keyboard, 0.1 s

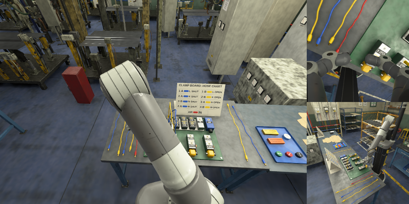R -97 795 541, 3 99 11, 89 -8 45, 27, tips 0 -27 158, 30 125 157, 0 24 160, -30 125 157. Base. Head -13 45. Camera 994, 0 71 70, 100 0 0

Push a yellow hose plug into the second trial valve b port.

> a10 f17 s9 e4 x1
